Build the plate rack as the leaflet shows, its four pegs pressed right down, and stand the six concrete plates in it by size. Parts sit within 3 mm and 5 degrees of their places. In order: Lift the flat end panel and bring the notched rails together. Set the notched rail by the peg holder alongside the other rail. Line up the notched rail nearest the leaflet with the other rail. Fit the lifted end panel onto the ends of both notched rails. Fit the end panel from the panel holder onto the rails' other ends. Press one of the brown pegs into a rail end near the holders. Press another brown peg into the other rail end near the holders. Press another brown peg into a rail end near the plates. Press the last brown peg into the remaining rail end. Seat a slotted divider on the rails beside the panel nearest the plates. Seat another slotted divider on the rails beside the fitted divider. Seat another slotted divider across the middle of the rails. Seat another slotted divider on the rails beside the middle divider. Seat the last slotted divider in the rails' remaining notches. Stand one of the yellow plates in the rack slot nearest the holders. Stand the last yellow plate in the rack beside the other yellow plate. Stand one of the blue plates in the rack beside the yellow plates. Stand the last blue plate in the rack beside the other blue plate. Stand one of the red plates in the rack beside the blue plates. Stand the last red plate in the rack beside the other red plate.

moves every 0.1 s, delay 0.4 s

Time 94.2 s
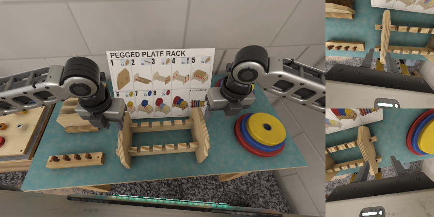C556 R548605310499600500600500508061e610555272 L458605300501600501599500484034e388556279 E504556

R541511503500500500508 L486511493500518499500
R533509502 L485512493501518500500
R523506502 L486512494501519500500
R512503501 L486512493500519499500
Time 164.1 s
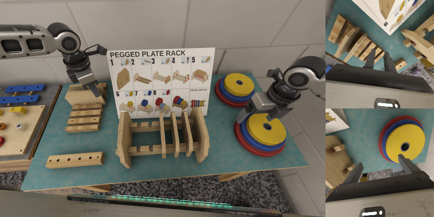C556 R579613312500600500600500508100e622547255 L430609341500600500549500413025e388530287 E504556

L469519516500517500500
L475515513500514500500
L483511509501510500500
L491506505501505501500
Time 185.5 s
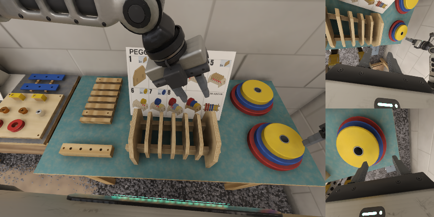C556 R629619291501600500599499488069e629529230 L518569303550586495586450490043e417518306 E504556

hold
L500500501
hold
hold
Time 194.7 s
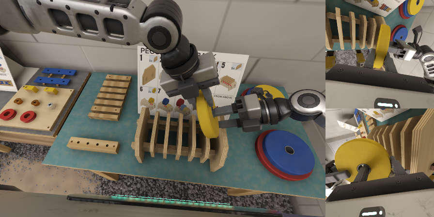C556 R532596302414550510549587494059e625547245 L525577303549587494586450491026e426522309 E504556

hold
hold
hold
R502499499
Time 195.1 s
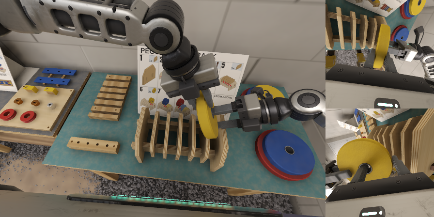C556 R532596302414550510549587494070e625547244 L525578303548587494587451491026e427522310 E504556

R512493498
R524488498501499499500 L498497500
R534492504502497495500 L487497501501500504500
R539501512502494491500 L474498502501500509500e490486496
R537510518503491487500 L464498504501500512500
R534515521504490486500 L459498504502500514500
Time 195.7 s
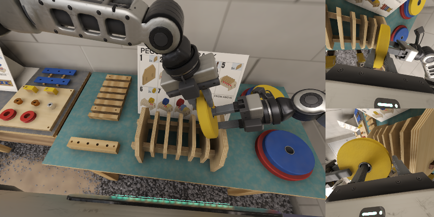C556 R536594302414550510550587494070e626544241 L525578303548587494587451491026e426522309 E504556

R533517522504490485500 L456498504502500516500
R534517522504490485500 L456498504502500516500
R534517522504490485500 L457497504502500515500
R533518522504490485500 L459494504501500514500e488486492
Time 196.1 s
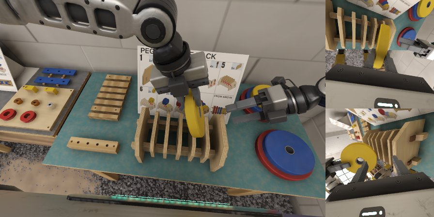C556 R552595308422562504562578503070e626543244 L513578304534594496593466491026e422516307 E504556

R533518522504490485500 L467494503501500512500e492489494
R534517522504490485500 L476497502501500509500e495493496
R535516523505490485500 L487498501501500505500e496495497
R535516523505490485500 Le500498499
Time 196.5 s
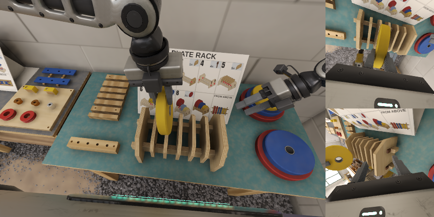C556 R567603317437578497576562518070e623547253 L494577306511599498599489490026e416511304 E504556

R534516523504491485500
R534516523504491485500 L500498500
R535516523505490485500
R535516524505490484500
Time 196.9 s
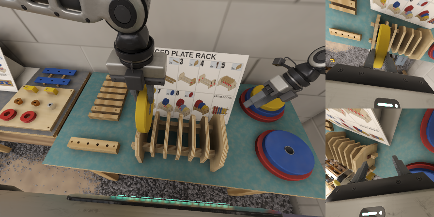C556 R585612329459591494584540536070e618549262 L485577307500600500599500490026e415509303 E504556

R534515524505490485500
R532514523505490486500
R527512518504492488500e488500517
R520508514503495491500e491497512
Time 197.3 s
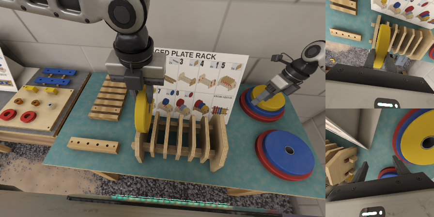C556 R598618338478597495585521549070e613550271 L485577307500600500599500490026e414510303 E504556

R511504508502497495500e495499507
hold
hold
hold
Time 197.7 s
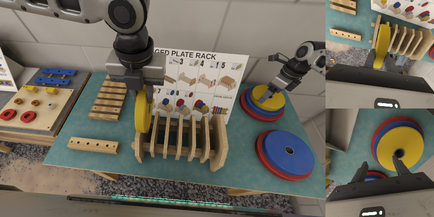C556 R611623346497600499580503560070e607550278 L485577307500600500599500490026e414510303 E504556

hold
hold
R500500500
R500501500
hold
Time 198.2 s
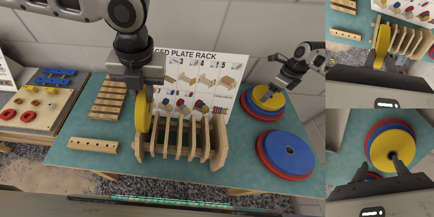C556 R612624348500600500579500562070e607550278 L485577307500600500599500490026e414509303 E504556

R500500500
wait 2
R500512499 L500505501
R500523499 L500513502
R500526499 L500522501e504510504
R500521500 L501527500e506513505
R500513499 L500533499e505516505
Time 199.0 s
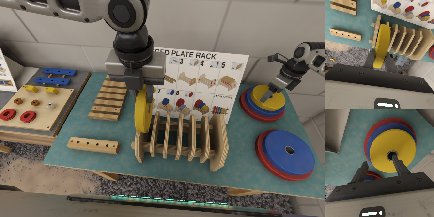C556 R612624348500600500579500562070e606551279 L485577307500600500599500490026e415510304 E504556

R500504500500500499460 L500536499e506519505
R500500500500501499460 L500534499e505518504
R500500500500500500460 L500528499e504516503
R500500500500500500490 L500518500e503509502
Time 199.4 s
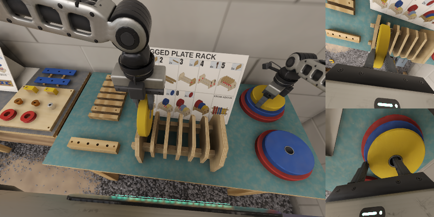C556 R612635348500600500579500562070e601555281 L485591307500600500599500490026e416517306 E504556

R500500500500500500490 L500509500
R500500500500500500490 L500502499
L500502500500500500510
L500502500500500500506
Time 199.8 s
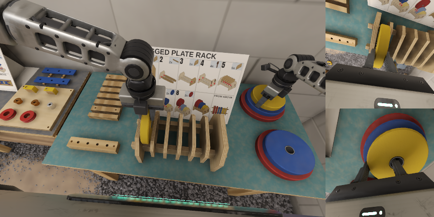C556 R612635348500600500579500562058e601555281 L485604307500600500599500490026e418524307 E504556

hold
hold
hold
hold
